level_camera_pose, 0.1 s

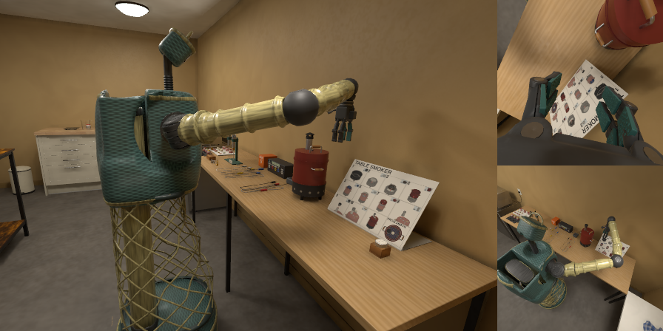R 449 159 1216, -1 100 0, 72 0 70, 72. Base. Camera 545, 1 24 97, 100 -3 0
R612540554499600500572500570072 B500500500

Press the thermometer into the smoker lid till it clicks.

R612540554500600500572500570072 B500500436
